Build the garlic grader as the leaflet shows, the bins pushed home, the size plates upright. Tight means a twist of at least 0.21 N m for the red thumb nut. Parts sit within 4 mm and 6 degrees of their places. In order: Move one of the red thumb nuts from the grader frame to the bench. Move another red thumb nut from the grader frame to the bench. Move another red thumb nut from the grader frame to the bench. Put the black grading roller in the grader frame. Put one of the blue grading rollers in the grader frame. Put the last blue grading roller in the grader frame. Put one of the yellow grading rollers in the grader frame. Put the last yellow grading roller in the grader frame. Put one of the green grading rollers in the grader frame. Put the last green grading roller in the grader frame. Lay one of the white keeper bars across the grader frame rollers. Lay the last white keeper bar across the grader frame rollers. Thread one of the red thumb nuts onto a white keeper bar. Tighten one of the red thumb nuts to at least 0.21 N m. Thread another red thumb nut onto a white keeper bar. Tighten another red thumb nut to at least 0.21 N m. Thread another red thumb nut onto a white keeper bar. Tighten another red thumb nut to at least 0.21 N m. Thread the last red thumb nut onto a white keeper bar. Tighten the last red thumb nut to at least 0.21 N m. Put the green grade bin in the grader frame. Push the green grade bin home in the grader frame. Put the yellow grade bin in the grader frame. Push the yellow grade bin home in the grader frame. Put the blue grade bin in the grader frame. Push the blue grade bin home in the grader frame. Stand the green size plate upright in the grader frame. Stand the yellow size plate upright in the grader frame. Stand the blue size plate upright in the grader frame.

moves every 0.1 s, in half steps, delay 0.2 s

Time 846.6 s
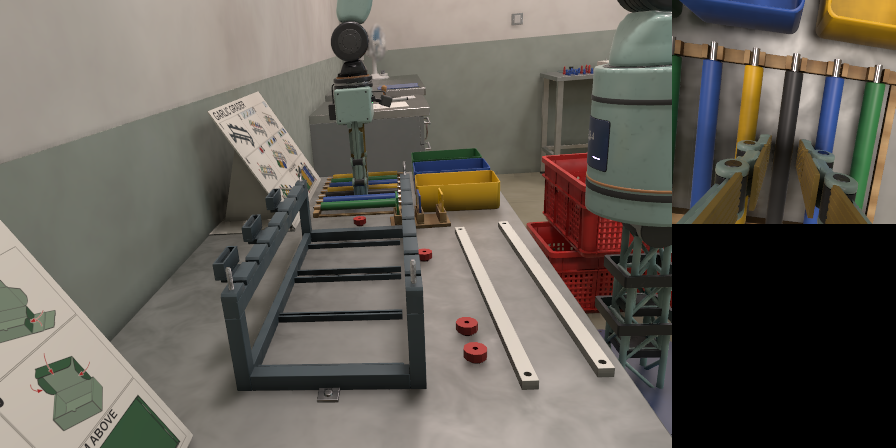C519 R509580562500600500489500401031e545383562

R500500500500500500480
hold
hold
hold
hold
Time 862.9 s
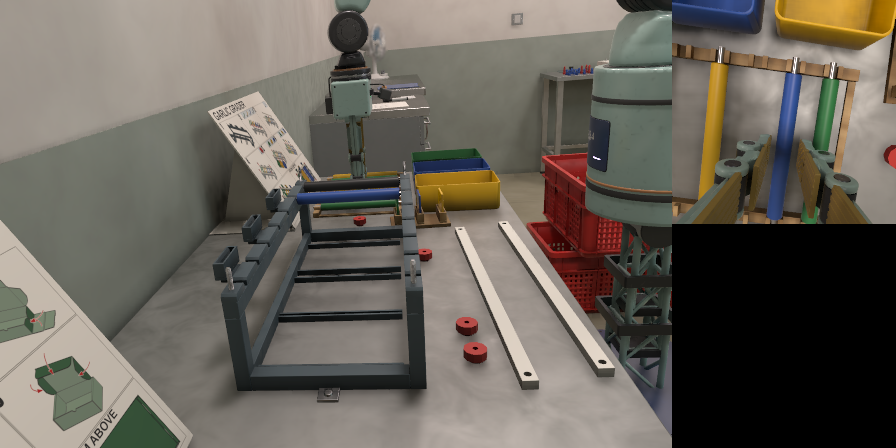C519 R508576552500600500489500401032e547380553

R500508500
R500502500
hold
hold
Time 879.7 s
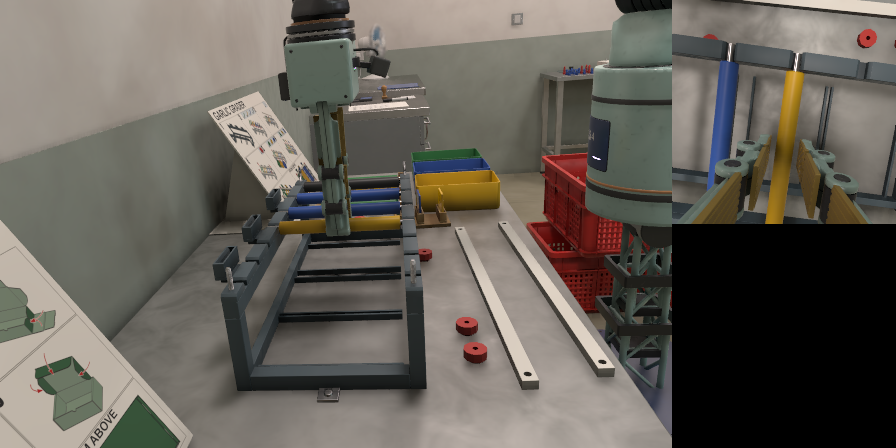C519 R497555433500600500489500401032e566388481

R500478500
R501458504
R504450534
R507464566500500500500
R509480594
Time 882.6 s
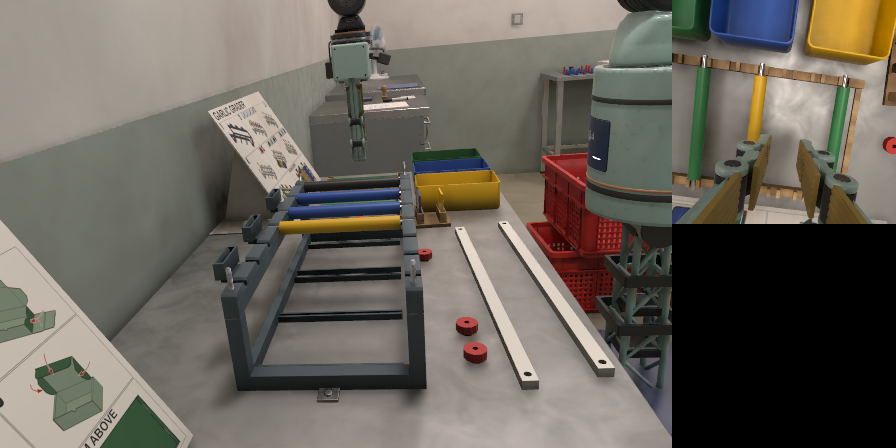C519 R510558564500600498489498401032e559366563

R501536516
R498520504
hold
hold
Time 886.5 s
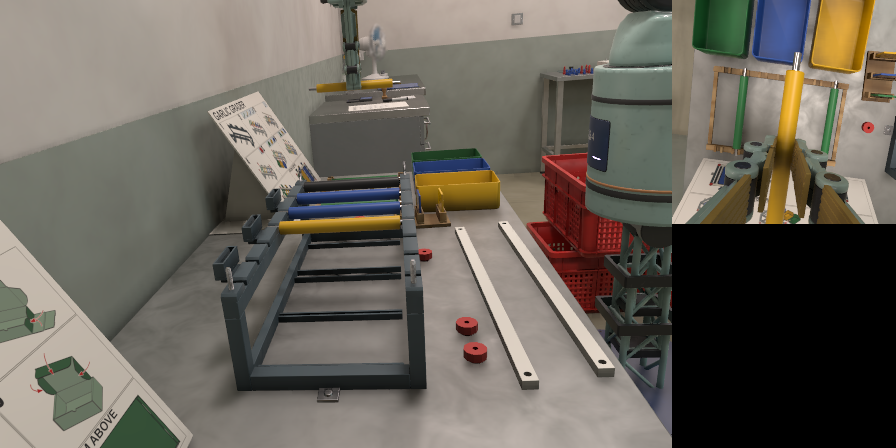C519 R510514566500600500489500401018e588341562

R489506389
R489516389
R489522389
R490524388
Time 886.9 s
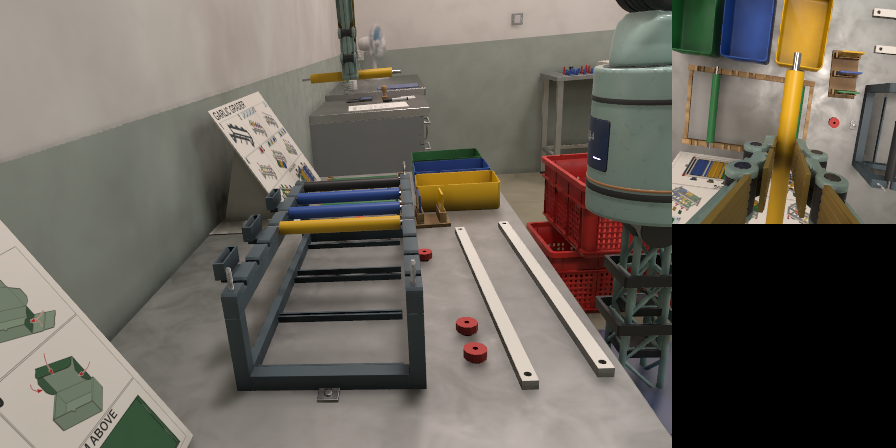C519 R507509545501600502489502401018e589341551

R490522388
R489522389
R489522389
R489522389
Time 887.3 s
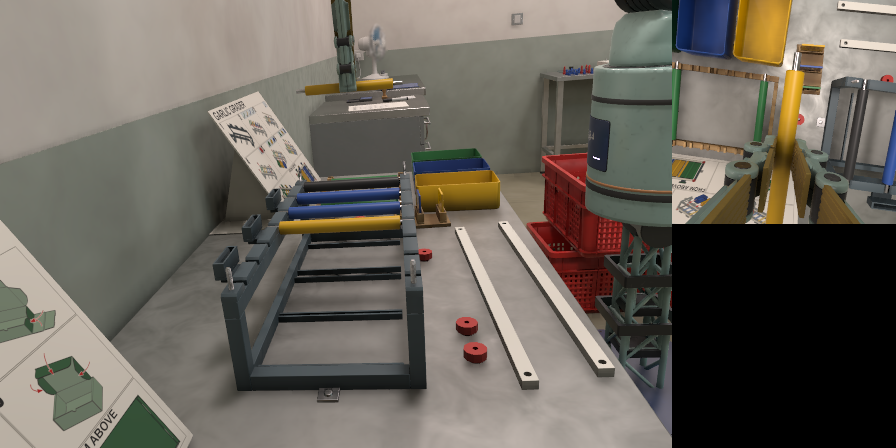C519 R505514521501600502489502401018e585345538

R489522389
R489524389
R489524389
R491522389
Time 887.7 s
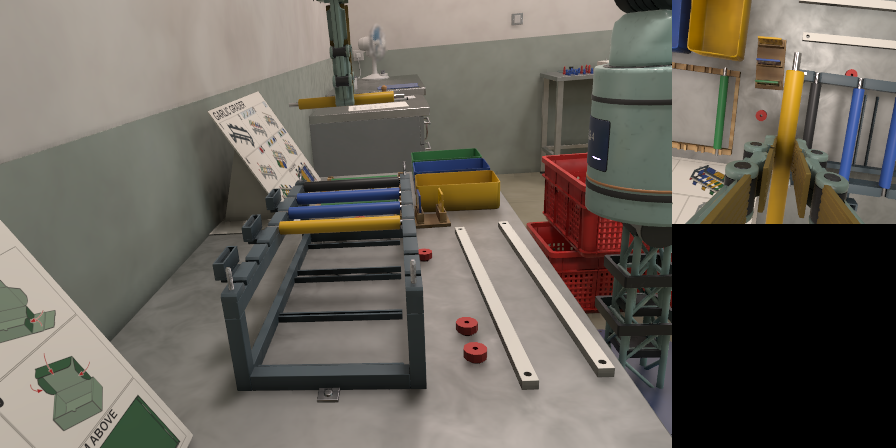C519 R503518498501600502489502401018e581351525

R489522389
R489524389
R489524389
R489522389
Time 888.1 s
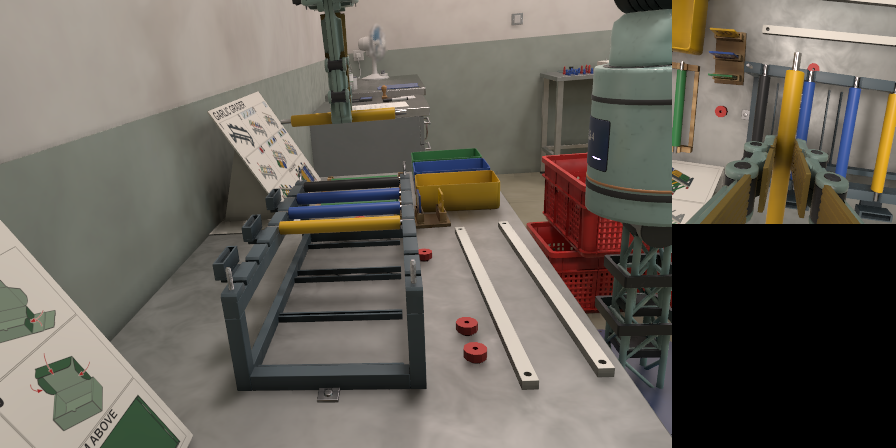C519 R501522475501600502489502401018e578358511

R489522389
R489524389
R489528389
R488532391
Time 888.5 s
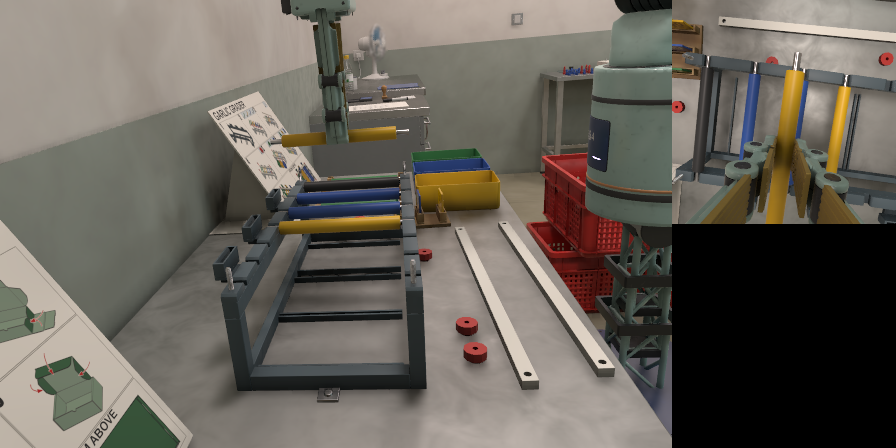C519 R499527452501600502489502401018e575367497

R488540394
R490548402
R492560418
R495564440
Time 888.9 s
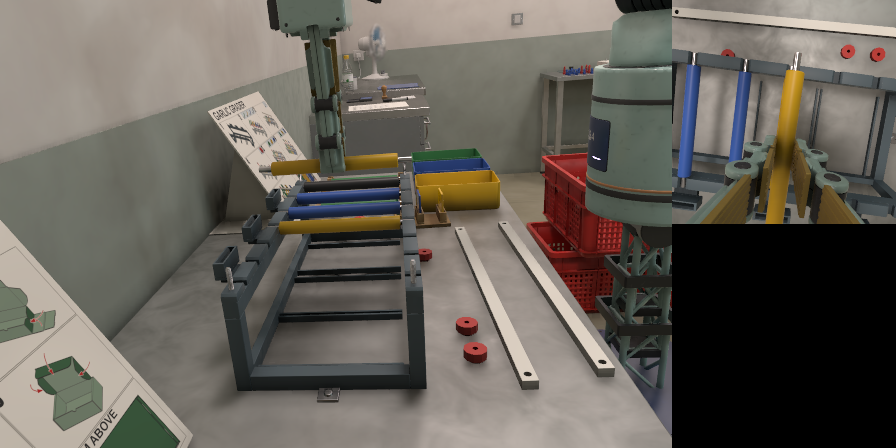C519 R496533429501600502489502401018e572379483

R494556467495500503500
R498540487
R499522498
hold
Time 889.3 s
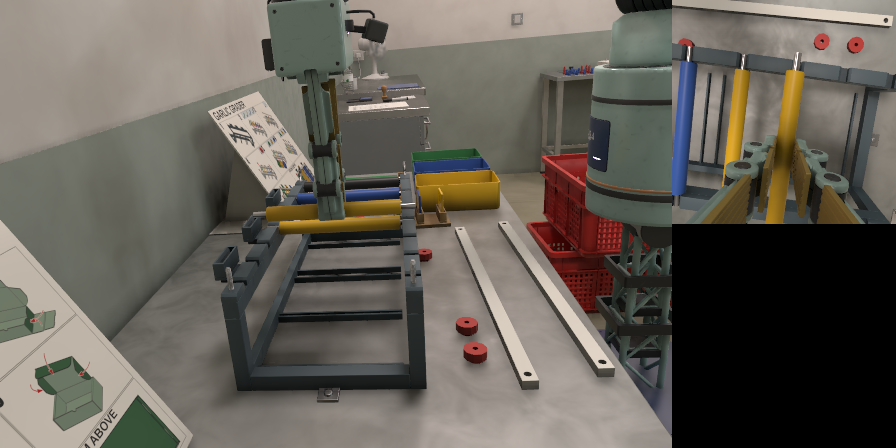C519 R495545416501600502489502401018e569390473

hold
R500500500
hold
hold
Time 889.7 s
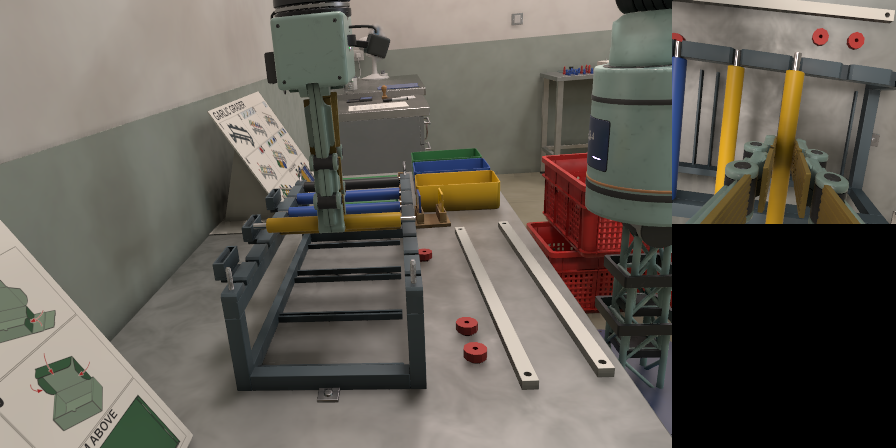C519 R495548415500600500489500401018e569391473

R500514500
R500528500
R499534498
R500526500
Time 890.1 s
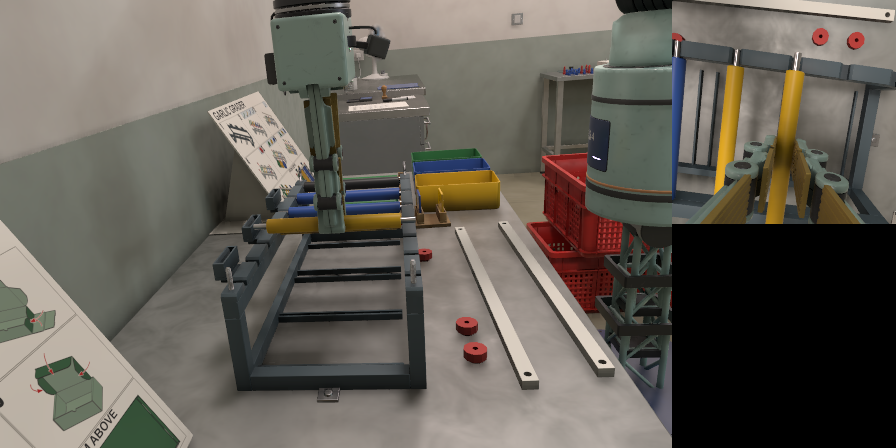C519 R495549415500600500489500401018e568392473

R500516500
R500510500500500500513
hold
hold
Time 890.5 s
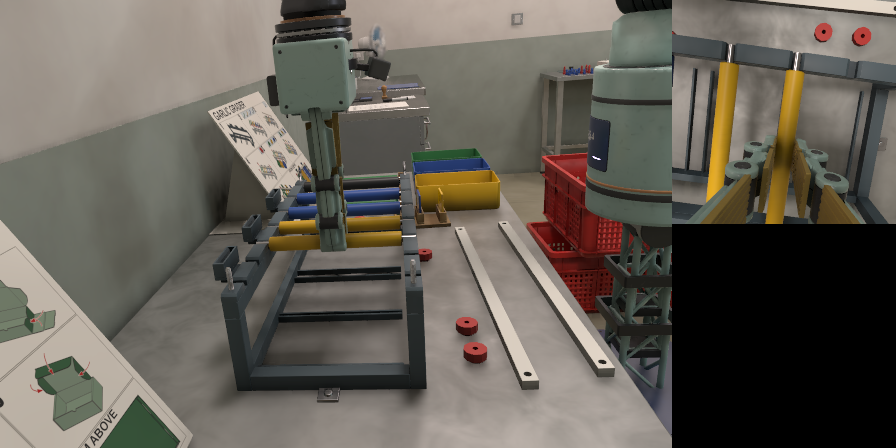C519 R495555415500600500489500401018e567395472

hold
hold
hold
R500478500
R500456507
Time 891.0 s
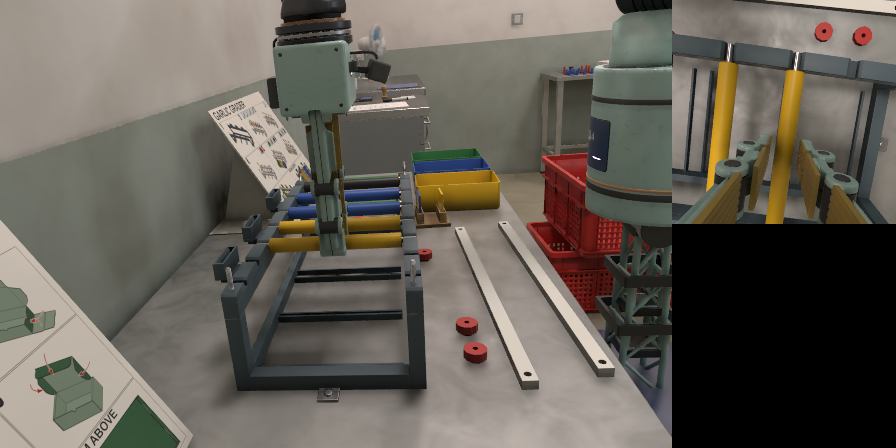C519 R495555415500600500489500401032e566396472

R503450537
R507464570
R510480595
R511490607
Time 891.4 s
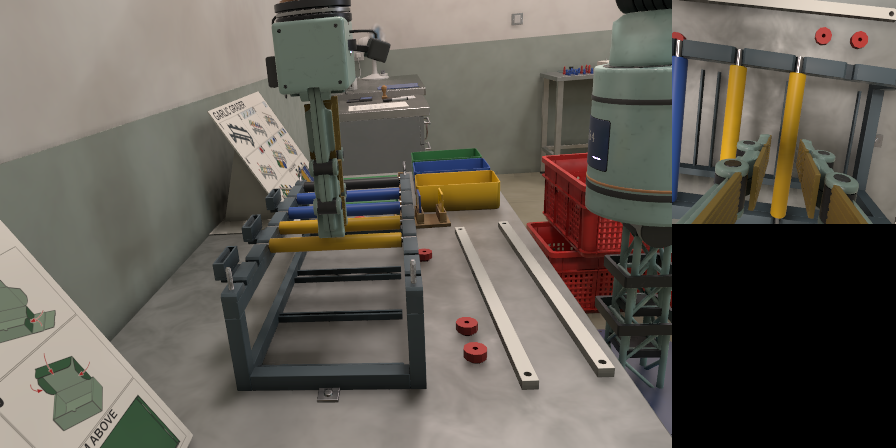C519 R495548418500600500489500401032e568390475

R510500610
R510500610
R511500611
R511502611
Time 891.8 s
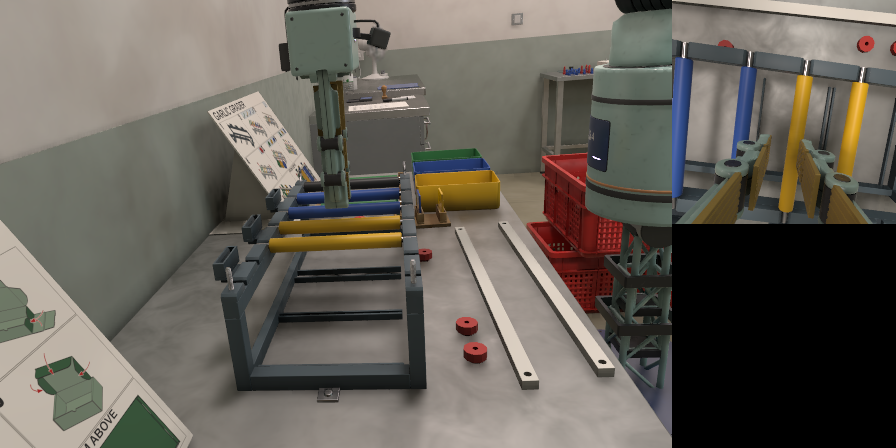C519 R497546439499600499489499401032e569379487

R511504611
R511502611
R510502612
R510504610
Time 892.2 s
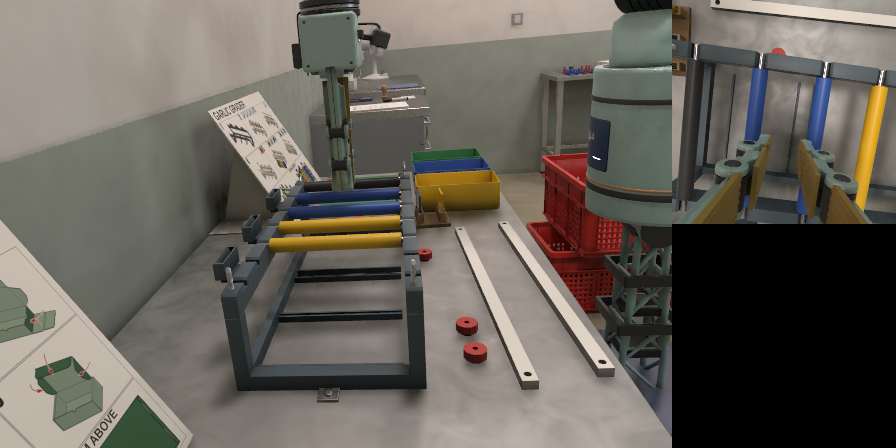C519 R500546463500600499489499401032e568372500

R510506610
R510504610
R511502611
R510504610
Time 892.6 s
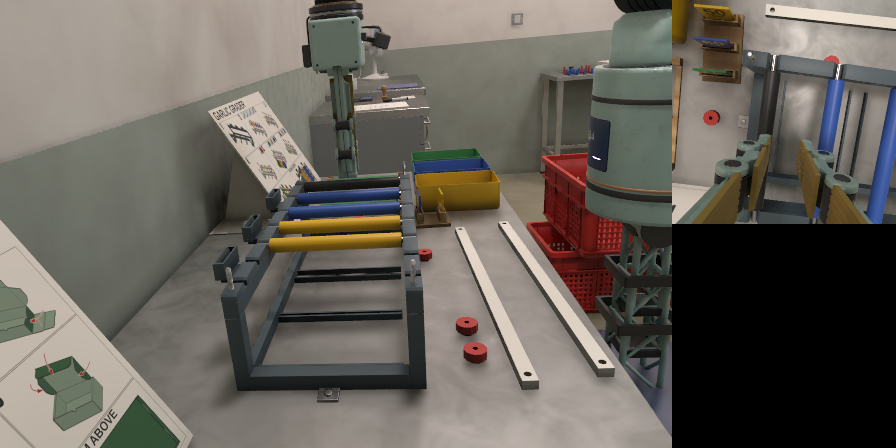C519 R502547486500600499489499401032e567367514

R510506610
R510506610
R511506611
R510506610
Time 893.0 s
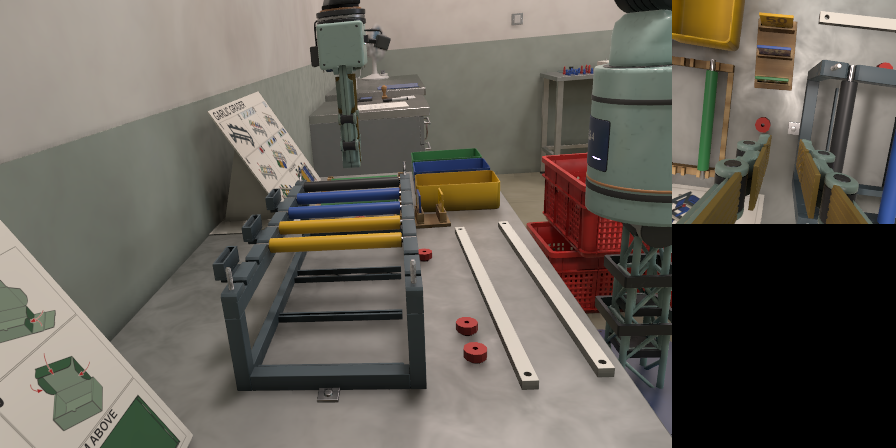C519 R504548510500600499489499401032e565363528

R511508611
R510510610
R510512610
R510512610
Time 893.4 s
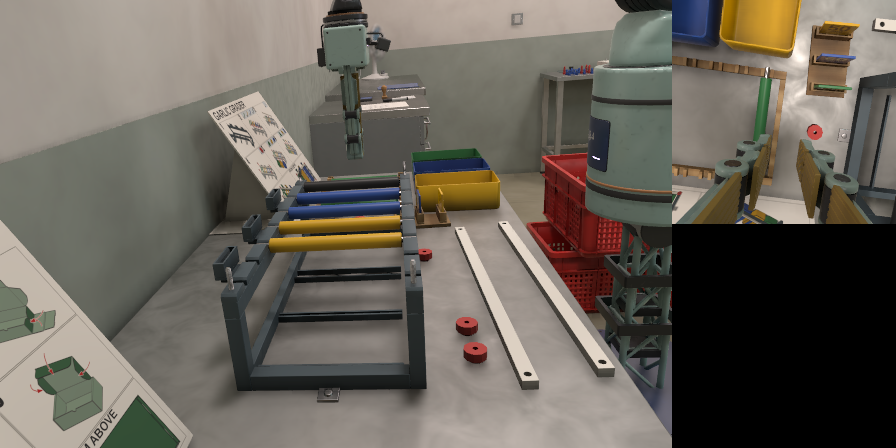C519 R507549533500600499489499401032e564361543

R510514610
R510518610
R510522610
R509524608
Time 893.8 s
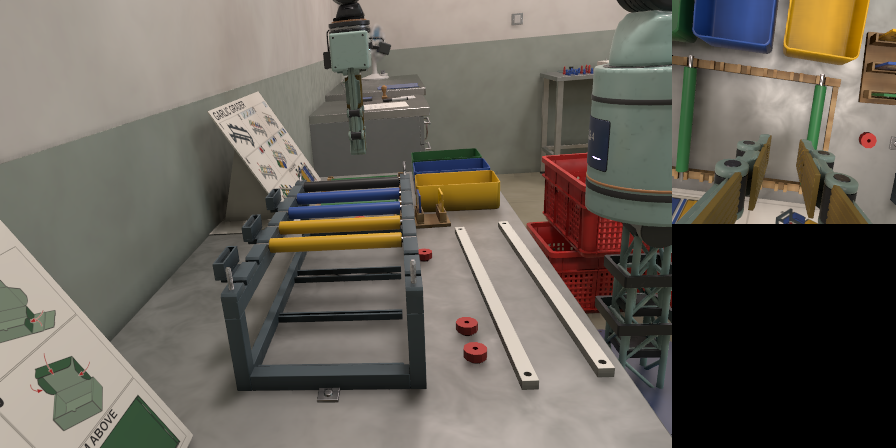C519 R509551557500600499489499401032e563362558

R510530605
R509536601
R507544588
R506548569
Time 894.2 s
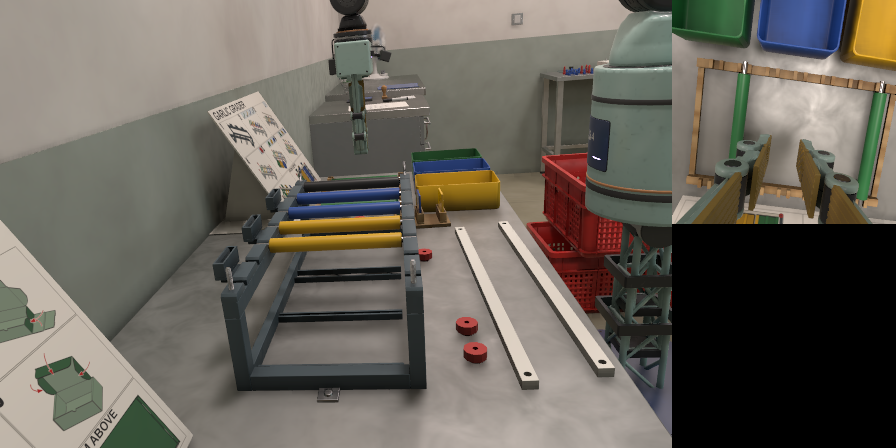C519 R512557580500600499489499401032e561365574

R502544542
R501536519
R498520504
R498508501
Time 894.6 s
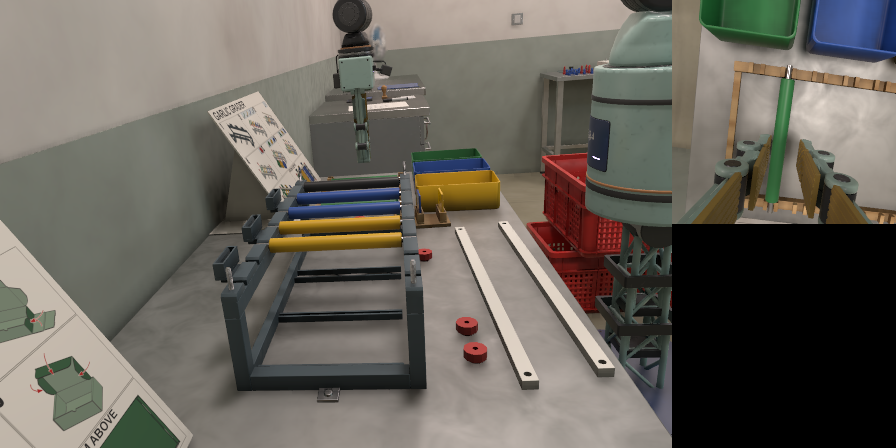C519 R513566594501600499489499401032e556372586

hold
hold
R497516499
R494532499
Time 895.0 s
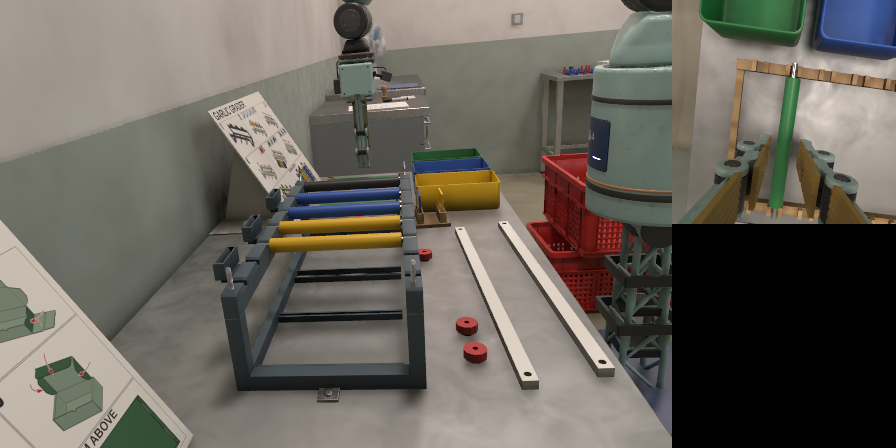C519 R513568595500600500489500401032e555374586

R496542501
R498540501
R500536500
R500528500
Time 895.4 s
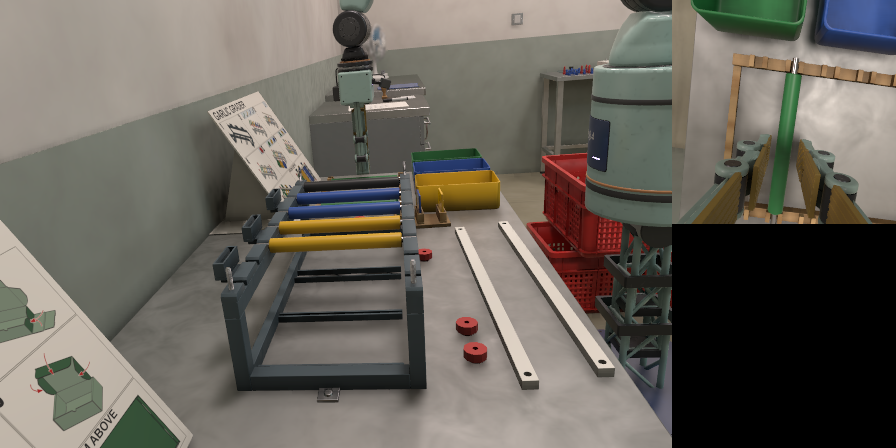C519 R512574595501600500489500401032e551378586

R502518499
R500508500
hold
hold
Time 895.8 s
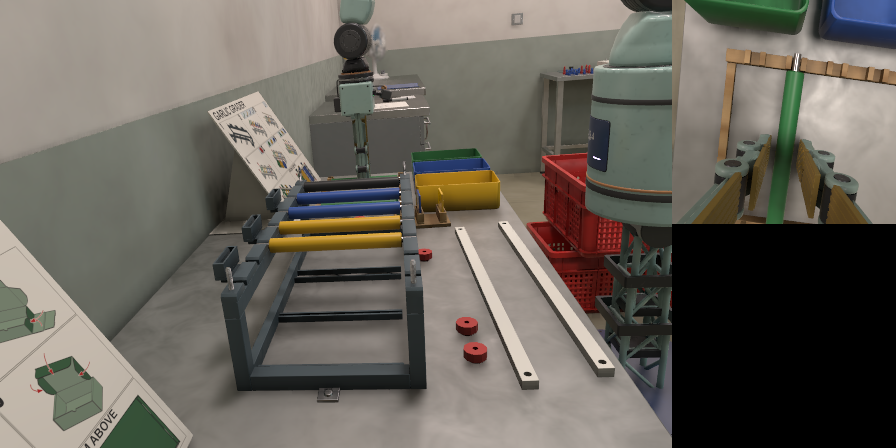C519 R512580595501600500489500401032e547383587

R500500500500500500479
hold
hold
hold
hold
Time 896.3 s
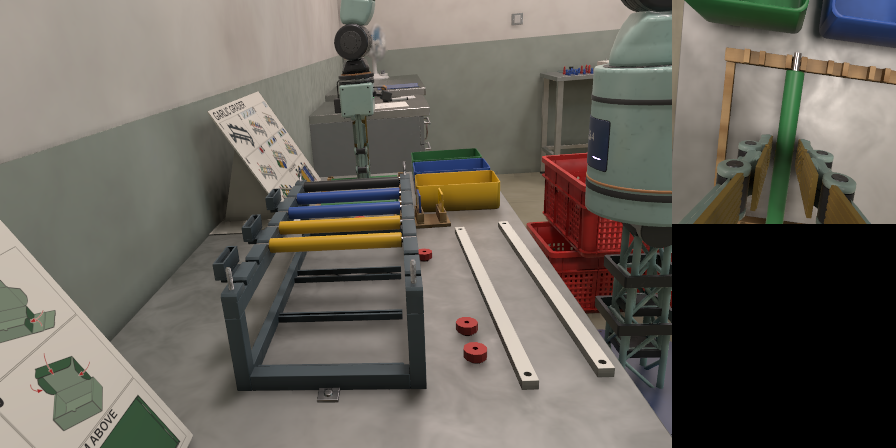C519 R512581595500600500489500401023e547384587

hold
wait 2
R500478500
R500452500
R502418499
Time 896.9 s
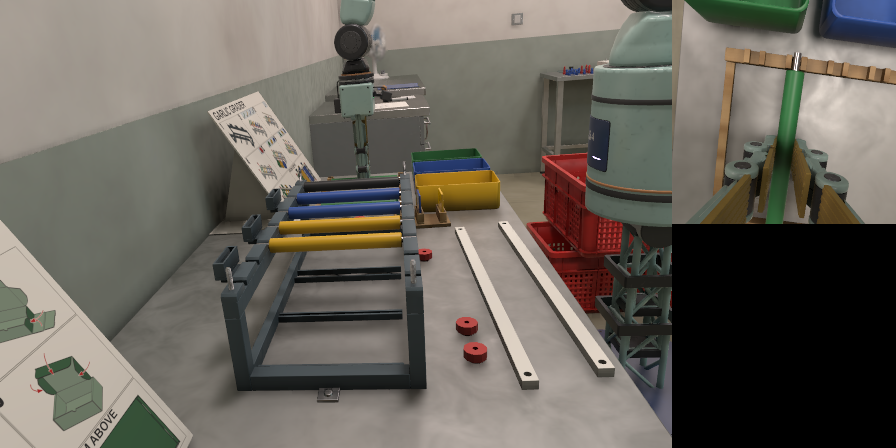C519 R512580595500600500489500401018e547384587

R500402500
R500390500
R500388500499500498500
R500390500
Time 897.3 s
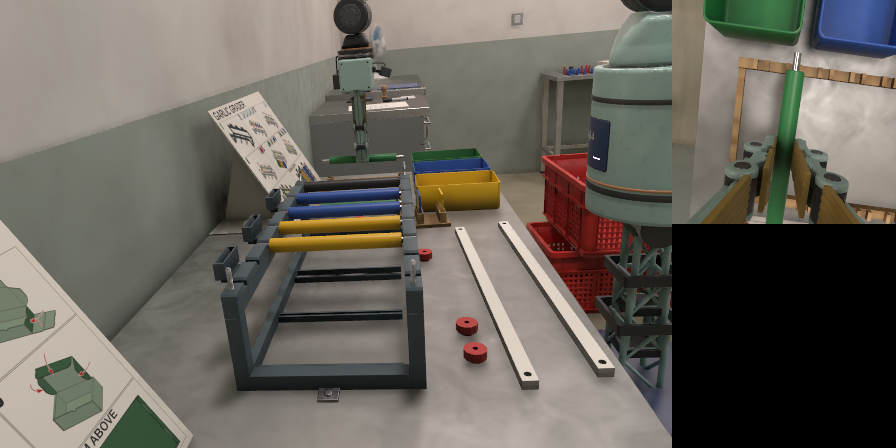C519 R513563595500600501489501401018e556372585

R498390501
R497390499
R499390496
R499392484
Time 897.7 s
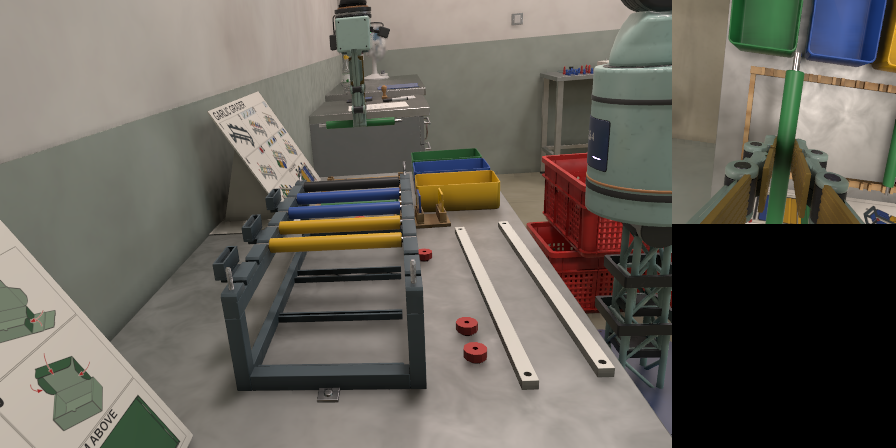C519 R512539595499600500489500401018e572356582

R496396469
R493410444
R491430421
R489458403
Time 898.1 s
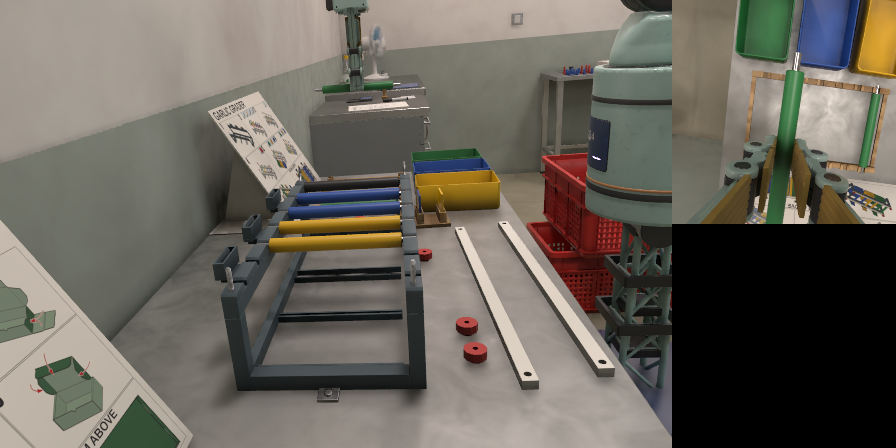C519 R512517591499600500489500401018e587344577

R488480394
R487502390
R489514389
R489520389
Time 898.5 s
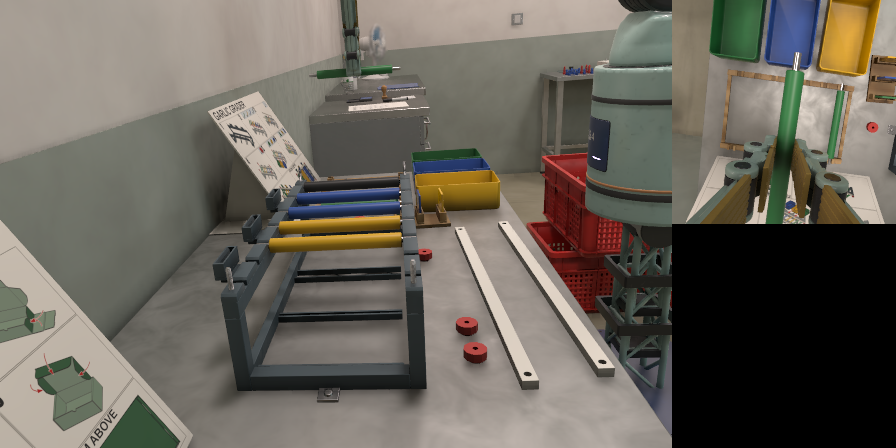C519 R510509570500600502489502401018e592339565

R489522389
R489520389
R490520390
R490520390
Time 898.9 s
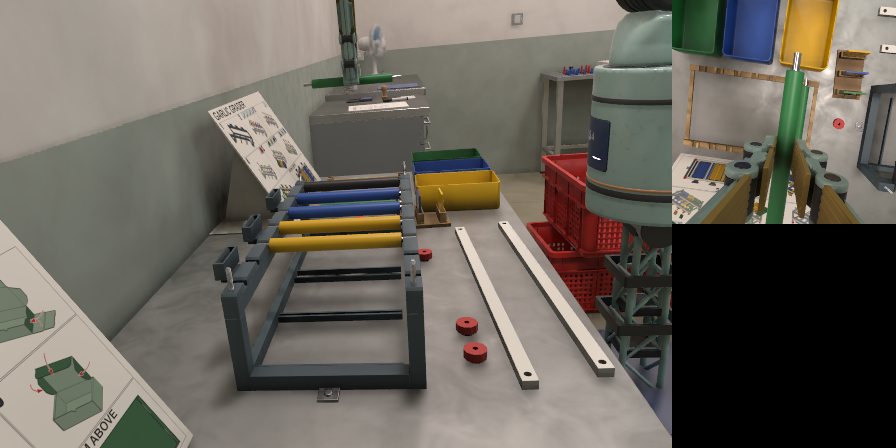C519 R508513547500600502489502401018e588341553

R487522390
R489522389
R489522389
R489520389
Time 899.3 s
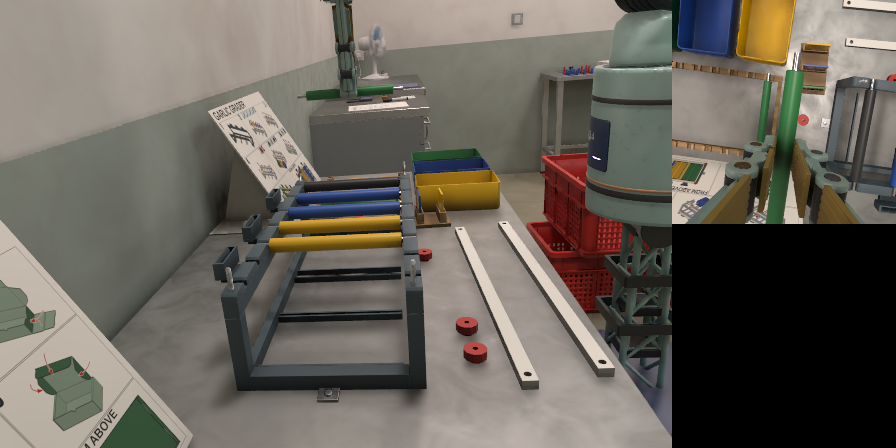C519 R505517524501600502489502401018e584345541

R489520389
R490520390
R487522390
R490522390
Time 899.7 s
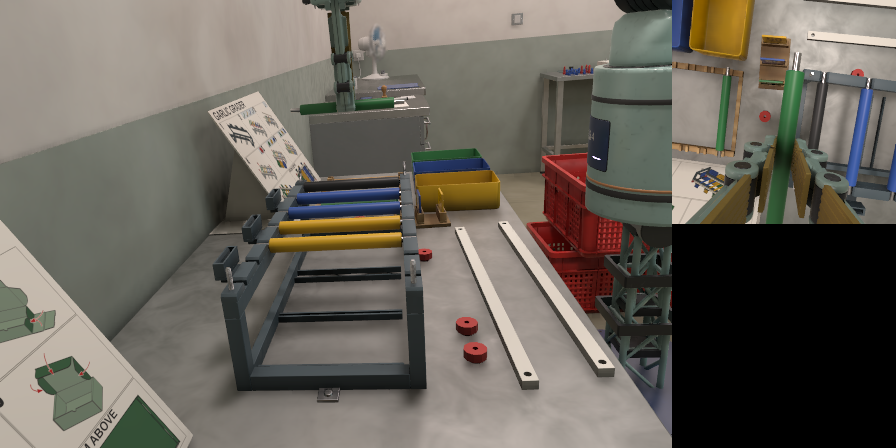C519 R503521501501600502489502401018e581350527

R489522389
R489520389
R487520390
R490522390
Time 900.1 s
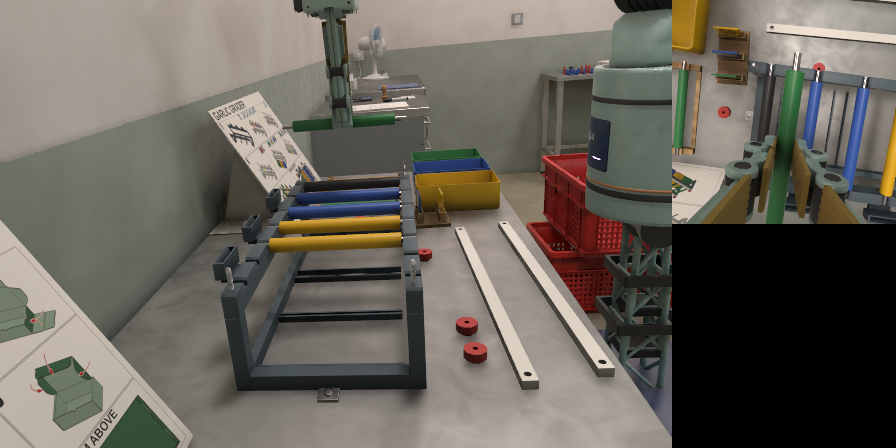C519 R501525477501600502489502401018e577357514

R489522389
R489522389
R487522390
R487522390
